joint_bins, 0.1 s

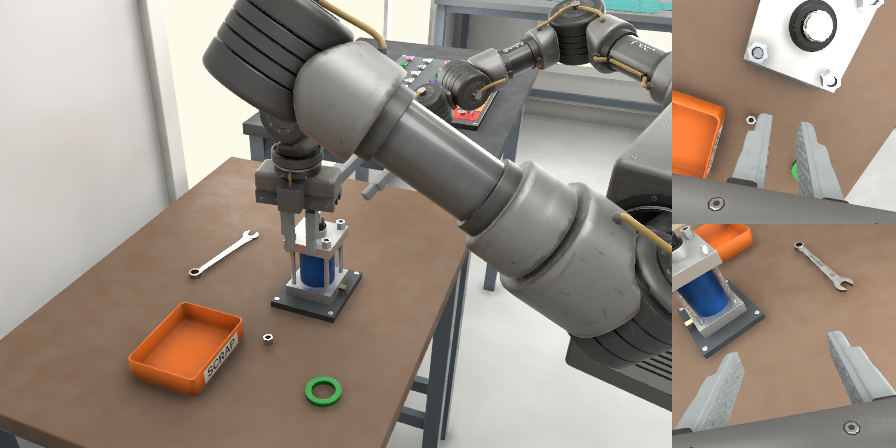R joints 98 35 -118 96 -7 16 -94, 617 -61 101, 22 83 -50, 97 -26 0, 70. L joints 126 23 -124 105 -64 27 -77, 520 200 145, 0 0 -100, -91 -40 0, 21. Torso joints 638. Base. Camera -3 776 658, 53 -67 -53, -78 -62 0

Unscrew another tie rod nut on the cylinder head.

128 128 128 128 128 128 128 162 129 122 129 127 132 131 99 49 128 128 128 128
